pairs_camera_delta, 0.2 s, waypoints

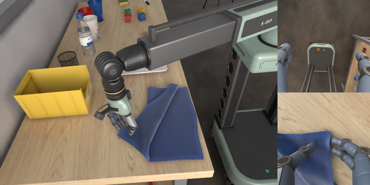R -44 117 708, 14 76 64, -72 -37 59, 31, tips 0 -24 146, 12 24 147, -12 24 147. L 703 89 386, 9 74 67, -100 9 4, 126, tips 0 75 145, 12 -74 147, -12 -74 147. Camera 1486, -9 -74 -67

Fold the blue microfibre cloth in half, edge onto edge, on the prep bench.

R: position x=+1 y=+8 z=+6 rotation rx=-0.1 ry=-0.9 rz=-0.1 thumb thumb_x=+0 thumb_y=-1 thumb_z=+0 index index_x=+0 index_y=+0 index_z=+0 middle middle_x=+0 middle_y=+0 middle_z=+0 | L: position x=+0 y=+0 z=+0
